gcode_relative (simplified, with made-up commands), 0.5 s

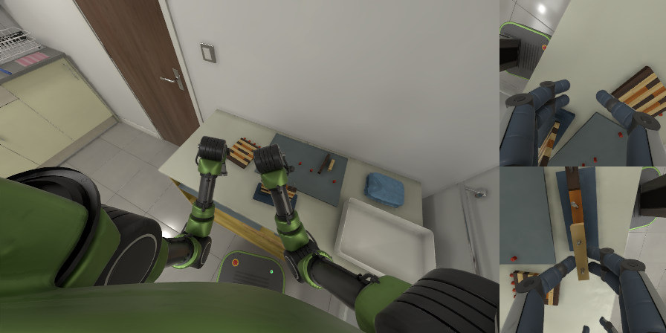R 458 9 185, 0 0 -100, -99 16 0, 12, tips 0 -16 145, 12 13 147, -12 13 147. L 480 221 155, 0 0 -100, 97 26 0, 35, tips 0 27 145, 12 -25 146, -12 -25 147. Base. Camera 102 16 800, 53 11 -84, 21 -98 0

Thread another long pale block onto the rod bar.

T1 G91 G1 X0.2 Y-0.2 Z-8.7 A0.0 B0.0 C0.0 S13.9
T1 M100 (thumb) 0.0 -5.9 1.4
T1 M100 (index) 0.0 5.7 1.3
T1 M100 (middle) 0.0 5.9 1.2
T2 G91 G1 X0.0 Y0.0 Z0.0 A0.0 B0.0 C0.0 S35.2
